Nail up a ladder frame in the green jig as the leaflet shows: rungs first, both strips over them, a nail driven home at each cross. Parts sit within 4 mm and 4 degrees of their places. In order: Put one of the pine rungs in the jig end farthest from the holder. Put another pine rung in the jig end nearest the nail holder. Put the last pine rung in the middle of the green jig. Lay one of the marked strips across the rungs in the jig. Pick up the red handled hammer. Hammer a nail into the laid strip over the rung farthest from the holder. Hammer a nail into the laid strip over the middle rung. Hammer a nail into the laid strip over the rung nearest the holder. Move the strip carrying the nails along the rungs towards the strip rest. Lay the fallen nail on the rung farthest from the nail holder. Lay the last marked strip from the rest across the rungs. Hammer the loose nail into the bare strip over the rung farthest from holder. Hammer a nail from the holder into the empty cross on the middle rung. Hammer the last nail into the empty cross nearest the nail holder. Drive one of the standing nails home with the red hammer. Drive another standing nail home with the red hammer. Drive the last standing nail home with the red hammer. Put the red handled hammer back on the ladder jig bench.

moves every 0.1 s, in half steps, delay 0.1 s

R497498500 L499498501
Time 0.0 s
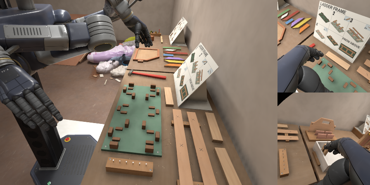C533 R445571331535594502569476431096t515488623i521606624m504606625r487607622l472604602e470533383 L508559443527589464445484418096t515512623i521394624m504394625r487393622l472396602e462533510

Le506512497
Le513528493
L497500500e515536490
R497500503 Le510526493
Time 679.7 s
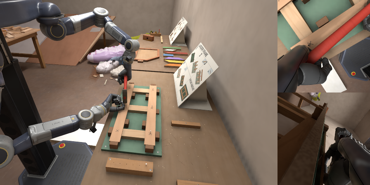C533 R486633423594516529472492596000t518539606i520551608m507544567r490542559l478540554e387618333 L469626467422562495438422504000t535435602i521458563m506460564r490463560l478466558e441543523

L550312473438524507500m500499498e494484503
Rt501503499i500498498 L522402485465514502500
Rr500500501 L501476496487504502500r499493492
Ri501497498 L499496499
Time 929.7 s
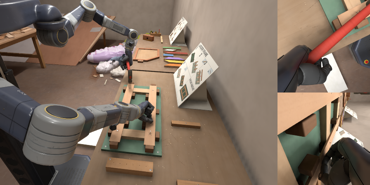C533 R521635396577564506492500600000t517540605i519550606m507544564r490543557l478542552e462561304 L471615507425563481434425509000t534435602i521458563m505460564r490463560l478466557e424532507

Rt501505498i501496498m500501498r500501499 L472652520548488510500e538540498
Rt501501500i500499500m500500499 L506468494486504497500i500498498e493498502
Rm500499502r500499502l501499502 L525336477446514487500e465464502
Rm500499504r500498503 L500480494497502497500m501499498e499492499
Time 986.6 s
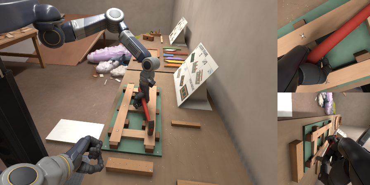C533 R478612324574562526467500594000t517540606i520551607m507544568r490542560l478540555e392538258 L496624415423563487437422499000t535435602i521457564m505459564r490463560l478466557e468536473

R494496503 L465642522547486506500e540542444
L497486497493504502500i501499497e496502507
L529354481452516493500r499493493e460460553
L494510503506498497500e505496489
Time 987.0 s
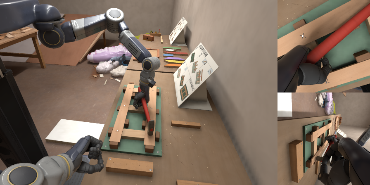C533 R478611324574562526467500594000t517540606i520551607m507544568r490542560l478540555e392538258 L496624416423562487437422498000t535435602i521458564m506460564r491463560l478466557e468536473

L464642521545486505500e540542444
L498484496492504500500m499498499e496500507
L529352481452516493500e460464556
L496508504506498497500i499499496r499493492e505500491
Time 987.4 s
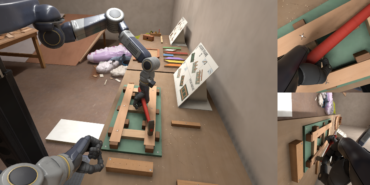C533 R478611324574562526467500594000t517540606i520551607m507544568r490542560l478540555e392538258 L496624415423562487437422499000t535435602i521458564m506460564r490463560l478466557e468536472

L464642523547486506500e541538440
L497486497493504502500e495502509
L529352481450516491500i500498498e459462558
L494508503506500497500e504500493
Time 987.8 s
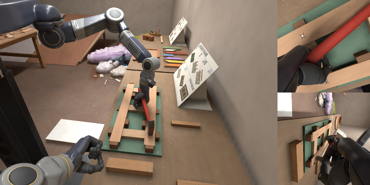C533 R478611324574562526467500594000t517540606i520551607m507544568r490542560l478540555e392538258 L496624415423562487437422498000t535435602i520458564m505459565r490463560l478466557e468536472

L464642521547486506500e540538441
L498486496492504500500m501500498e497502506
L531352482452516493500e459462558
L496508504506498497500i500499496e505500491
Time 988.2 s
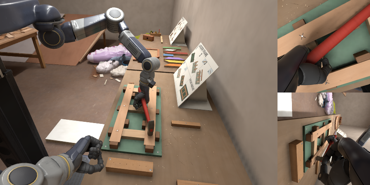C533 R478611324574562526467500594000t517540606i520551607m507544568r490542560l478540555e392538258 L496624415423562487437422499000t535435602i520457565m505459565r490463560l478466557e468536472

L462640522545486505500r498493492e541542442
L496484496493504502500e496502507
L529352481452516493500e460464556
L496508504506500497500m499499498e505496489
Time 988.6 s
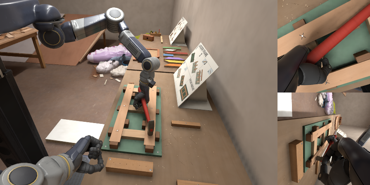C533 R478611324574562526467500594000t517540606i520551607m507544568r490542560l478540555e392538258 L496624415423562487437422498000t535435602i520457565m506460564r490463560l478466557e469536472

L462640522545486505500e541536440
L497484497492504500500r499493493e496500507
L538310475438522490500i501499497e451460569
Rt500501499 L528342482450518488500r500493492e463470548
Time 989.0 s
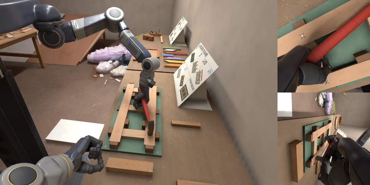C533 R478611324574562526467500594000t517540606i520551607m507544568r490542560l478540555e392538258 L496624415423563487437422499000t535435602i520457565m505460564r490463560l478466557e468535472

L503442497480508495500
Li500499496
Lm500498499
hold
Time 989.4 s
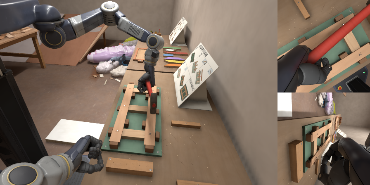C533 R478611324574562526467500594000t517539606i520551607m507544568r490542560l478540555e392538258 L500605413424562480435427519000t535435602i521458564m505460564r490463560l478466557e464531478

hold
Rt501502499
L493496502494498500500i500500495m501499498
L484498499494492506500l500493491
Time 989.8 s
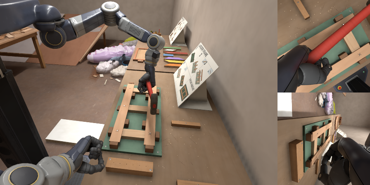C533 R478611324574562526467500594000t517539606i520551607m507544568r490542560l478540555e392538258 L500605413424562480435426519000t535435602i521458564m505460564r490463560l478466557e464531478

L479498496495488509500
L479498496494488506500
L484498499496492504500
L492496500496496502500i499500495
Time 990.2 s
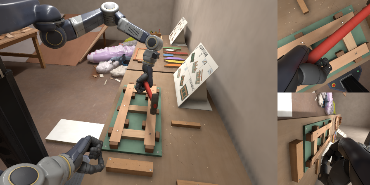C533 R478611324574562526467500594000t517539606i520551607m507544568r490542560l478540555e392538258 L497605412422557473438423515000t535435602i521458564m506460564r490463560l478466557e463532480

hold
Lm500498498
hold
L493550507514496497500m499498498e511506488
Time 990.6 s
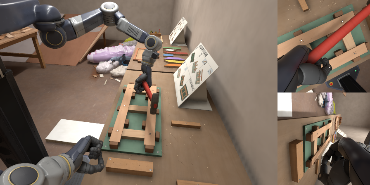C533 R478611324574562526467500594000t517539606i520551607m507544568r490542560l478540555e392538258 L496604412422555472439422514000t535435602i520458564m506460564r490463560l478466557e463532480

L475680523559486493500e547522437
L472682523559488493500e551528427
L503462494484504499500i500499496e488496519
L521360487453510500500e459476560
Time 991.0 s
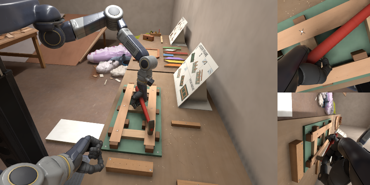C533 R478611324574562526467500594000t517539606i520551607m507544568r490542560l478540555e392538258 L492631415424564485438423488000t535435602i520459562m505460564r490463560l478466558e470535470

L495534509514498494500i501499496e511500480
L472638520545492496500i501498497m501499498e541526440
L503460491484504502500e488498519
L522360485455510501500e459478560
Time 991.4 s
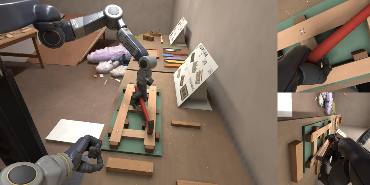C533 R478611324574562526467500594000t517539606i520551607m507544568r490542560l478540555e392538258 L492631415425564485437423488000t535435602i521459562m505459564r490463560l478466558e470535470

L495534509513498495500m500500497e512506481
L471636522545490496500i500498497e542526438
Ri500498500 L501460493484504502500i500497498e488492516
L521360484453510502500r499493493e460474556
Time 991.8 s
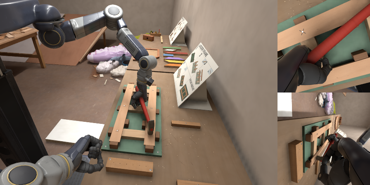C533 R478611324574562526467500594000t517539606i520551607m507544568r490542560l478540555e392538258 L492631415425564485437423487000t535435602i521459563m506460564r490463560l478466558e470535470

L494532506513498495500e512506481
L472636520545492496500e540530444
L501460493484504502500e489498517
L521360484453510502500e460474556
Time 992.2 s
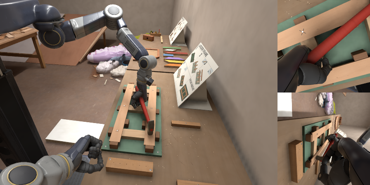C533 R478611324574562526467500594000t517539606i519551608m507544568r490542560l478540555e392538258 L492631415425564485437424487000t535435602i521458563m506460563r490463560l478466558e469535470

L493534507513498495500l499493490e514502477
L472638520545492496500e541526440
L501460493484504502500m499498499e489498517
L521360484453510502500i500499497e462478557
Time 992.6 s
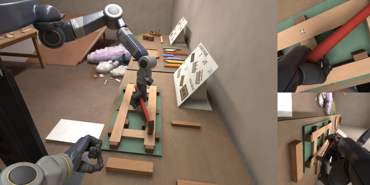C533 R478611324574562526467500594000t517539606i519551608m507544568r490542560l478540555e392538258 L492631415425565485436424488000t535435602i521458564m506460563r490463560l478466557e469534470

L494534506514498497500e514508480
L472636520545492496500e542528438
L501460493484506502500l500493490e489494514
L521360484453510502500e462474555
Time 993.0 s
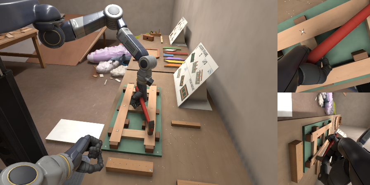C533 R478611324574562526467500594000t517539606i519551608m507544568r490542560l478540555e392538258 L492631415425565485437424488000t535435602i521458563m505460564r490463560l478466557e470535470

L494534506513496495500m501499498e514506480
L472636520545490496500i500499496e541530442
L500460492483506503500e489498517
L519362483453512502500i500498497e460476556
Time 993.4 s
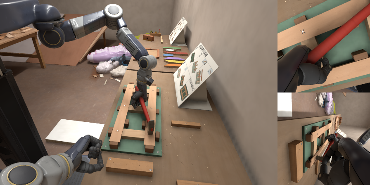C533 R478611324574562526467500594000t517539606i519551608m507544568r490542560l478540555e392538258 L492631415425565484437424487000t535435602i521458563m506459564r490463560l478466557e469534470

L494534506513498495500e514504477
L472636520545490496500e542528438
L501460493484504502500e489498517
L521362484453510502500m500499498e460478559
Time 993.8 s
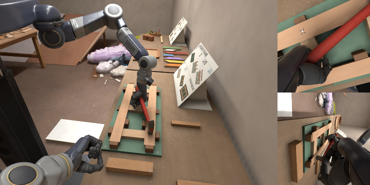C533 R478611324574562526467500594000t517539606i519551608m507544568r490542560l478540555e392538258 L492631415425564484437424488000t535435602i520458563m506459564r490463560l478466557e469534470

L494534506514498497500m500500497e514504477
L474636519545492496500e542528438
L501460490484506502500e489498517
L519360483453510502500e462472555
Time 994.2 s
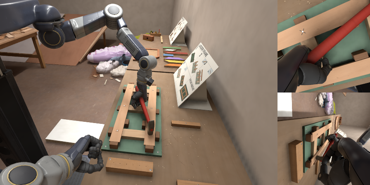C533 R478611324574562526467500594000t517539606i519551608m507544568r490542560l478540555e392538258 L492631415425564485437424488000t535435602i520458563m506460564r490463560l478466557e470534469

L493534507513496495500m499499498l500493491e514502477
L472636520545492496500
L501460493484506502500e489498517
L522362483453510502500e462474555
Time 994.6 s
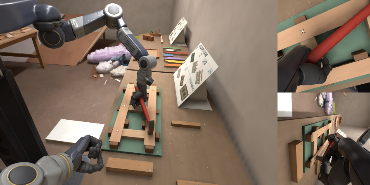C533 R478611324574562526467500594000t517539606i519551608m507544568r490542560l478540555e392538258 L492631415425564485437424488000t535435602i520458563m505460563r490463560l478466558e470534469

L493534504514498497500e514504477
L471636519547492498500e542530438
L500460492484504502500e488496519
Ri500499499 L521362484453510502500m501498499e459476560
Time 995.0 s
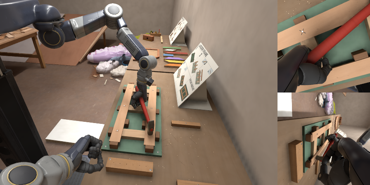C533 R478611324574562526467500594000t517539606i519551608m507544568r490542560l478540555e392538258 L492631415425564485437423488000t535435602i520458563m505460564r490463560l478466558e470534469

L494534506513498495500l499493491e514504477
L472636520545492496500e542528438
L500460492484504502500r499493492e488496519
L521362481453510502500e460478559
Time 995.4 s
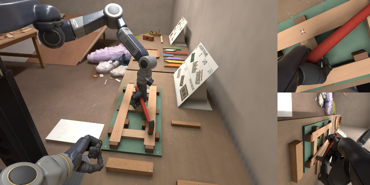C533 R478611324574562526467500594000t517539606i519551607m507544568r490542560l478540555e392538258 L492631416425564485437423488000t535435602i520458563m506460564r490463560l478466558e470534469

L494534506513498495500e514504477
L472636520545492496500l500493490e541528440
L500460492484506502500e489498517
L529308475435514504500e449474573
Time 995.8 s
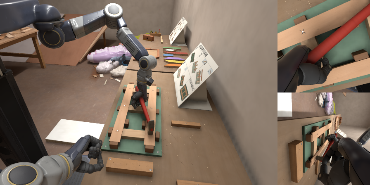C533 R478611324574562526467500594000t517539606i519551607m507544568r490542560l478540555e392538258 L492631416425565485437424488000t535435602i520458563m506459564r490463560l478466558e470534469

L521352484450512500500e464480546
L499452499482506499500
Lm499500498
L501496496
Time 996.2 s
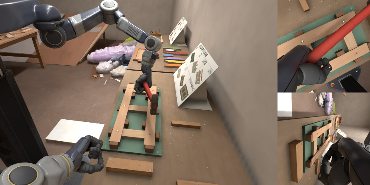C533 R478611324574562526467500594000t517539606i519551607m507544568r490542560l478540555e392538258 L496605412422557472439422514000t535435602i521458564m506459564r490463560l478466557e463529479

L492548503513496498500
L471678519556486496500e547528437
L468680522558486494500m500499498e552532425
L503462494484504499500e488494519
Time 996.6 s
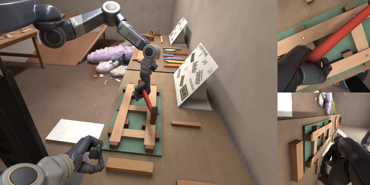C533 R478611324574562526467500594000t517539606i519551607m507544568r490542560l478540555e392538258 L494623414424561480438421496000t535435602i521458564m505460564r490463560l478466557e468532472

L521360487453510500500m500499498r499493493e459474560
L493534507513498495500e511504480
L472636520545492496500e541530440
L501460493484504502500e489496517
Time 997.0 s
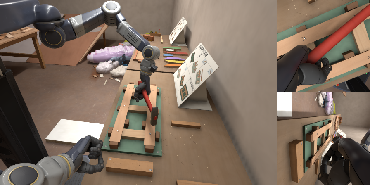C533 R478611324574562526467500594000t517539606i519551607m507544568r490542560l478540555e392538258 L494624414424562480437422495000t535435602i520458563m505460564r490463560l478466557e468532472

L522360485453510502500m501499498e460474559
L493534507513498495500l499493491e514508480
L471636519545490496500e541528440
L501460493484504502500e489498517
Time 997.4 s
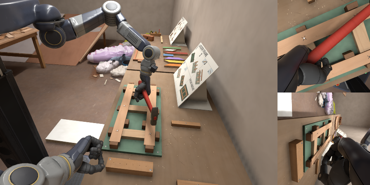C533 R478611324574562526467500594000t517539606i519551607m507544568r490542560l478540555e392538258 L494624414424562480437422495000t535435602i520458563m506460563r490463560l478466557e468532472

L522360485453510502500m500498499e460476559
L493534507513498495500e512502478
L471636519545492496500l500493490e542530438
L501460493484506502500i501499497m499498499e489498517
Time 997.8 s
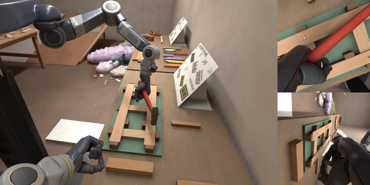C533 R478611324574562526467500594000t517539606i519551607m507544568r490542560l478540555e392538258 L494624414425562480437422495000t535435602i520458563m506460564r490463560l478466558e468531472

L522362485453510502500e459476560
L493534507513498495500e512502478
L471636519545492496500e541524437
L500460492484504502500i500498497m500499498e489498517
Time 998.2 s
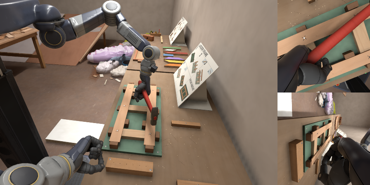C533 R478611324574562526467500594000t517539606i519551607m507544568r490542560l478540555e392538258 L494624414424562480437422495000t535435602i521459563m505459564r490463560l478466557e468531472

L522358483452510501500r500493493e460478562
L494526506510498496500e511504483
L469646521549490497500i499499497e545532432
L498480496492504503500e495502509
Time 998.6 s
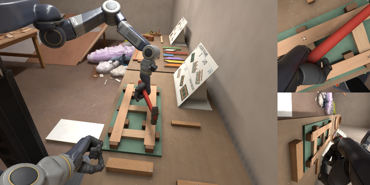C533 R478611324574562526467500594000t517539606i519551607m507544568r490542560l478540555e392538258 L494623414425562479437422496000t535435602i521458563m505459564r491463560l478466557e467531472

L525350482449512501500r499493493e456470563
L497502503503500497500i500499496e503496494
L468650522551490496500e547534431
L493506499499502501500m500499498e501504499
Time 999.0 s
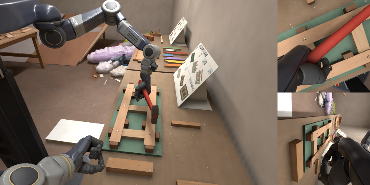C533 R478611324574562526467500594000t517539606i519551607m507544568r490542560l478540555e392538258 L495621414424562479437422497000t535435602i520458563m505459564r490463560l478466557e467530473

L526344478446512501500e455474568
L503478500494502497500e496494504
L469650523551490496500e546532428
L489528503507500501500e508506488
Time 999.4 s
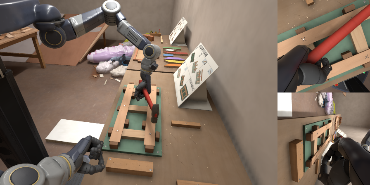C533 R478611324574562526467500594000t517539606i519551607m507544568r490542560l478540555e392538258 L495620413424562478437422499000t535435602i520458563m505460564r490463560l478466557e467530473

L526342478446512501500m501500498e455472568
L504458498489502497500e489488514
L469650523549490495500e545532430
L485552505513498501500m500499498e515516481
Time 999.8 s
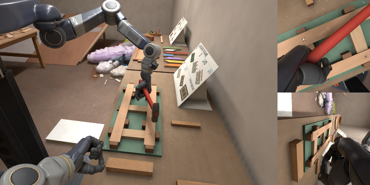C533 R478611324574562526467500594000t517539606i519551607m507544568r490542560l478540555e392538258 L495619413424561477437422500000t535435602i520458563m506460563r490463560l478466557e466530473

L526346475446512501500r499493493e456474566
L510438498483504498500e482484524
L471644525549490495500e544530431
L479576510523496499500m499498499e523516467
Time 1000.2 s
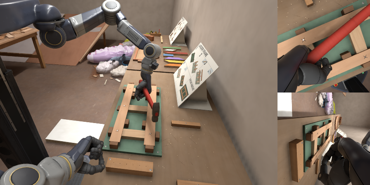C533 R478611324574562526467500594000t517539606i519551607m507544568r490542560l478540555e392538258 L496618413424561477437422501000t535435602i520458563m506461563r490463560l478466557e466529474

L525354477449512501500i501499497e458478565
L515406493470508499500i501499497e473482540
L475622520542492493500e538524440
L472612515535494501500e533524451
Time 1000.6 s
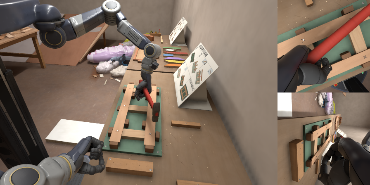C533 R478611324574562526467500594000t517539606i519551607m507544568r490542560l478540555e392538258 L496616413424560476437422503000t535435602i521458563m505460564r490463560l478466557e466529474

L518390481459510502500r499493493e467482549
L520376488459508500500
L485578513528494494500e523516464
L469636521544492498500i499499497e541530440
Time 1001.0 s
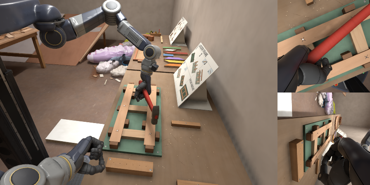C533 R479611324574562526467500594000t517539606i519551607m507544568r490542560l478540555e392538258 L496615412424560475438422505000t535435602i521458563m505460564r490463560l478466557e465529475

L507440490476506502500e482490527
L522356485453510502500e459472560
L494530506513498495500m501499498e511502480
L468650522551490496500e547536431
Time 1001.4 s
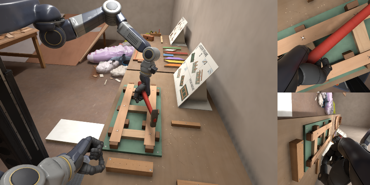C533 R479611324574562526467500594000t517539606i519551607m507544568r490542560l478540555e392538258 L496615412423559475438422505000t535435602i520458564m505460564r490463560l478466557e465529475

L497488497493502502500i500498498e496500507
L531314477436514503500e448472578
L524340484445512500500e460482556
L501440499
